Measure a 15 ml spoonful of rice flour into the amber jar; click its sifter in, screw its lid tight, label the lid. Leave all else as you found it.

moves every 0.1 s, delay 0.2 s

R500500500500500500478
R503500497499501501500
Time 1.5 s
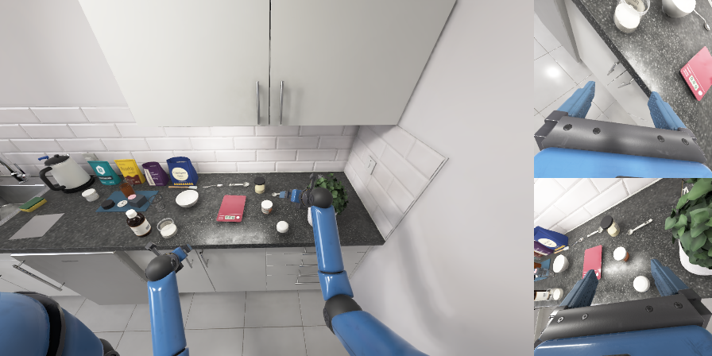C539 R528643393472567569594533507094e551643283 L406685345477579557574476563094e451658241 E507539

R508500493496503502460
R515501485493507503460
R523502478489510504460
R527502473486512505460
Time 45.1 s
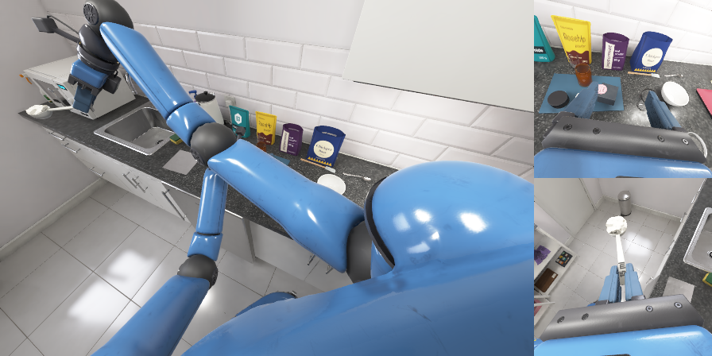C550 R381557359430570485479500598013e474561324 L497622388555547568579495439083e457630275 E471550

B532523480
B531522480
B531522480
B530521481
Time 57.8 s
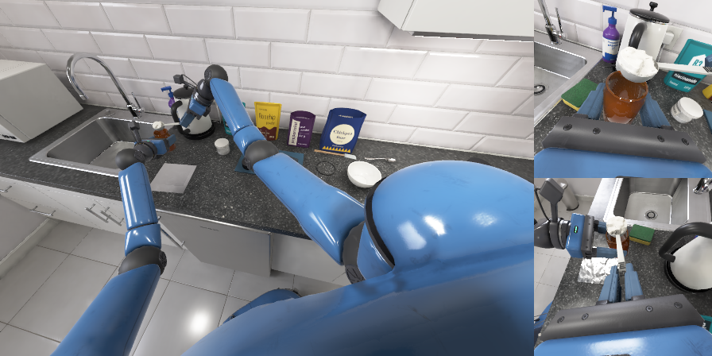C550 R418599405430571498487490599013e497586343 L393617405499534594600500501060e422622279 E471550

R499495503532497496500
R499495504532495495500
R499495504531494495500
R499494503529494495500
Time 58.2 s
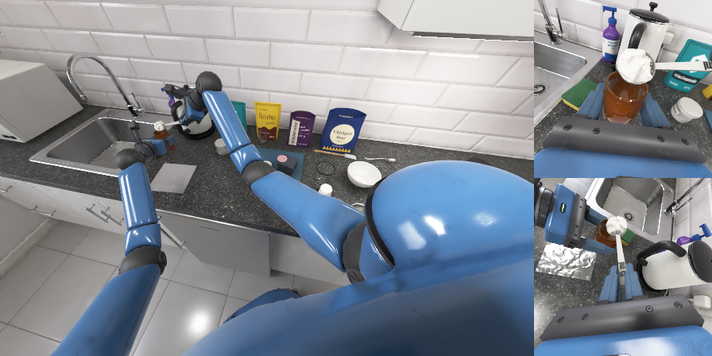C550 R417598406434569529481447583013e495600336 L393616405499534594600500501060e422622280 E471550

R498493502527494496500
R497492501526493496500
R497493499525493496500
R498494498525492496500
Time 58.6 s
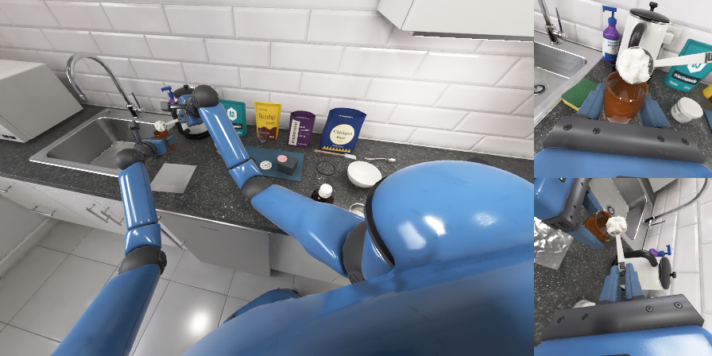C550 R417595408434556551469419550013e494610328 L393617405499534594600500501060e422622279 E471550

R497495498524491497500
R496495498524490497500
R497495497524490496500
R497496497524489496500
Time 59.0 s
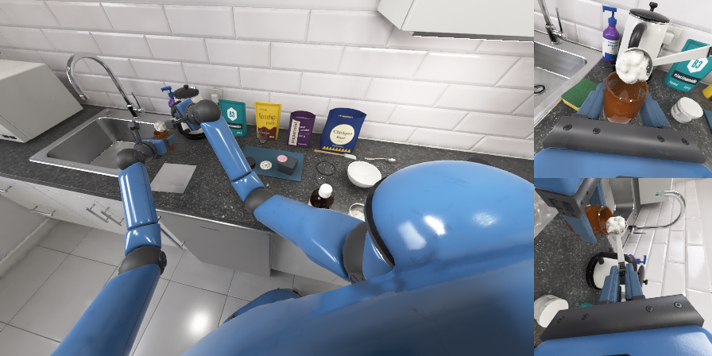C550 R415592407430538560460409512013e496618323 L393616405499534594600500501060e422622279 E471550

R496496497524488496500
R497496497523488496500
R497497497522487496500
R497497497523486496500
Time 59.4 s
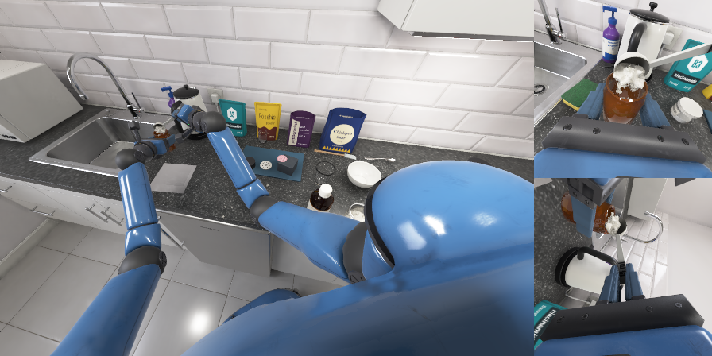C550 R413591406421521558456415472013e500623320 L393617405499534594600500501060e422622279 E471550

R496497497523486496500
R497497497522486496500
R497497497522485496500
R498498497521484498500
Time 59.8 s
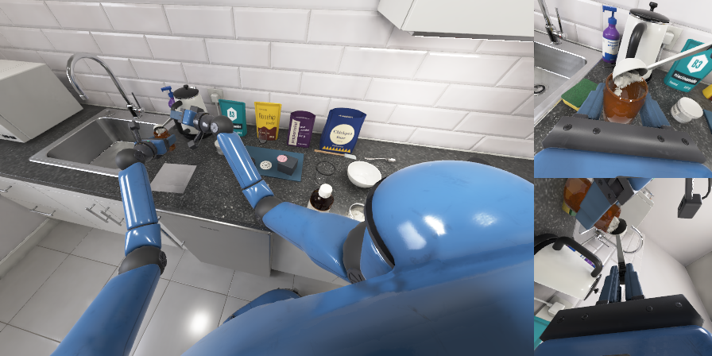C550 R412590405411508546461433436013e503625321 L393617405499534594600500501060e422622279 E471550

R499500498521483501500
R500501498521483502500
R501501498521484503500
R501500498521484503500
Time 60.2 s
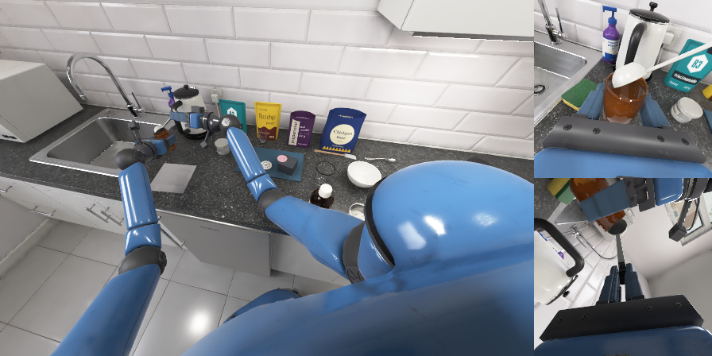C550 R411589404404499527476455414013e506622326 L393616405499534594600500501060e422622280 E471550

R501499498521484502500
R501495498519486502500
R500491498515488502500
R501483499509493501500
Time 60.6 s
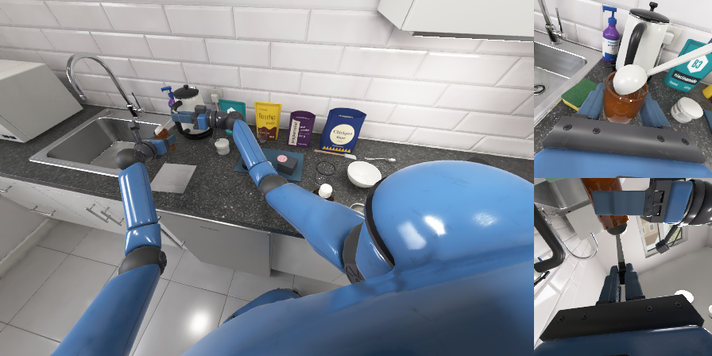C550 R411590403400490498503488401013e507613334 L393617405499534594600500501060e422622279 E471550

R501476499504497500500
R500478499
R500483499
R500491500
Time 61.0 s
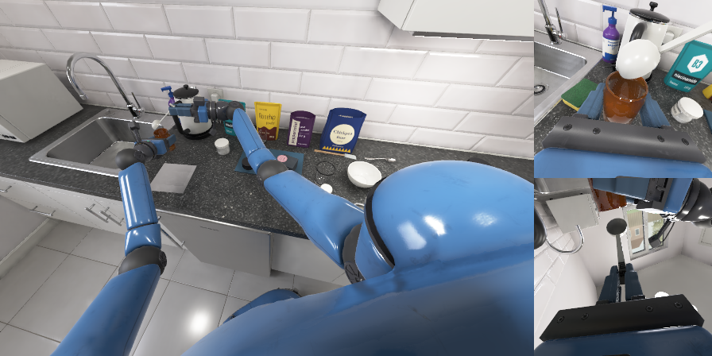C550 R412582403401490487513500401013e505603340 L393617405499534594600500501060e422622279 E471550

R500497500
hold
hold
R507499504
R516498509499501500500
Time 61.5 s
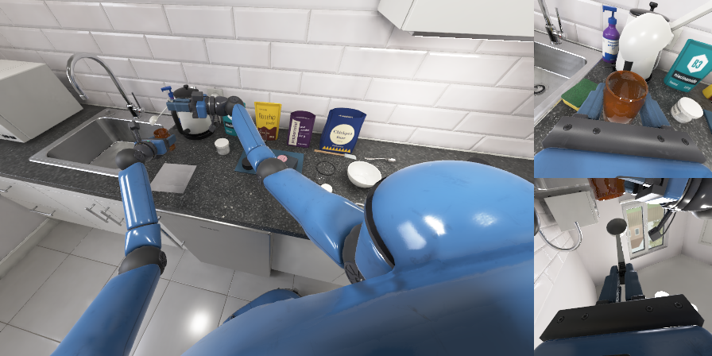C550 R412579403401490487513500401013e505601340 L393617405499534594600500501060e422622279 E471550

R529496517498501501500
R540495525497502501500
R548494530497502500500
R553493531497502500500
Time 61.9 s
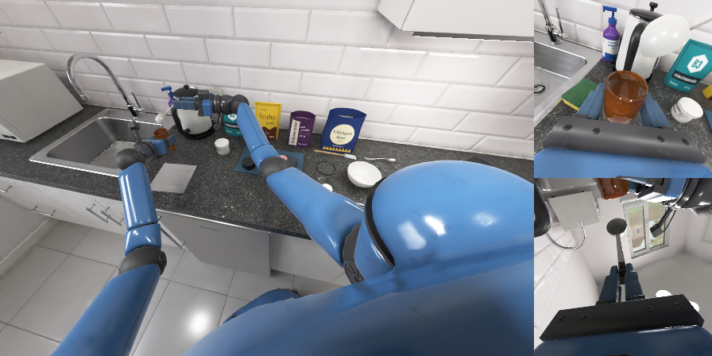C550 R419578407401489489512498401013e509601343 L393617405499534594600500501060e422622280 E471550

R556492529498502501500
R556492526498502501500
R557491523498503501500
R558491521499503501500
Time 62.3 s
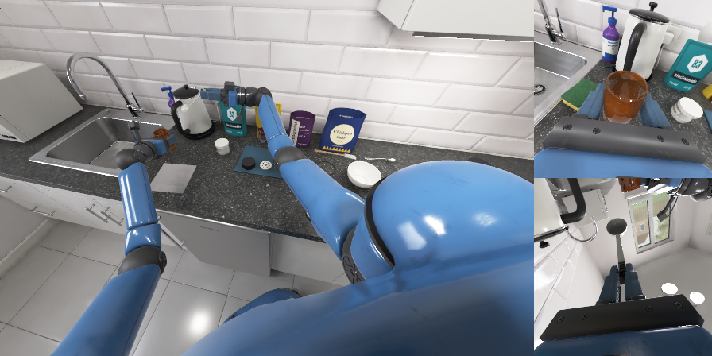C550 R441575421401488492508494401013e520596349 L393617405499534594600500501060e422622279 E471550

R559491519500503501500
R559490517501504501500
R560490514501504501500
R561490512501504501500
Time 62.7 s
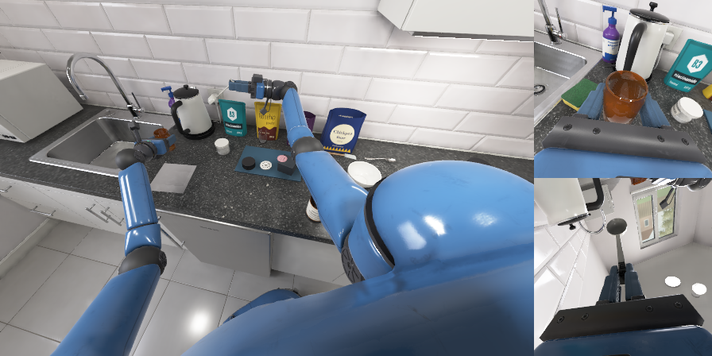C550 R467572431401487497504492400013e533590353 L393617405499534594600500501060e422622279 E471550

R561490510502505500500
R561491507502505499500
R561491504502505499500
R562491503503506499500
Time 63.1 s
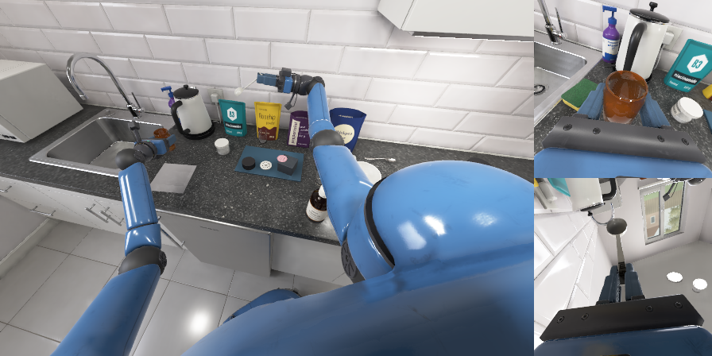C550 R491568436401486503498494400013e548586355 L393617405499534594600500501060e422622279 E471550

R562491501504507499500
R562492498504507498500
R562493496504507497500
R562494494504508496500
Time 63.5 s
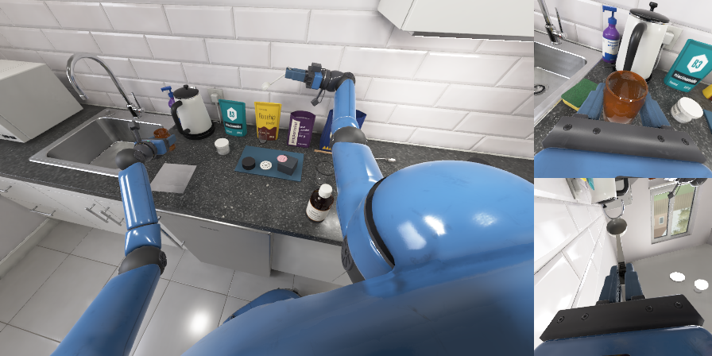C550 R522564438402487512488499401013e562583353 L393617405499534594600500501060e422622279 E471550

R561495492505509495500
R561496491505509494500
R561497489505509493500
R561498487505510492500
